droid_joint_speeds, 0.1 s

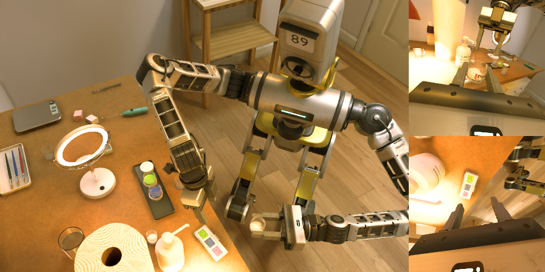R joints 127 36 -122 92 -49 72 -51, 467 -136 886, -1 25 -97, -100 -7 -1, 62. L joints 51 48 -65 114 131 -12 114, 454 -1 868, 34 -94 0, -94 -34 0, 39. Torso joints 223. Base. Camera 902 39 1706, -61 -26 -75, -39 92 0

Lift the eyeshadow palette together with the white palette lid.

[-0.02, 0.22, -0.14, 0.35, -0.15, -0.53, 0.63, 0.43, 0.00, 0.00, 0.00, 0.00, 0.00, 0.00, 0.00, 0.99, 0.000, 0.000, 0.000, 0.00]
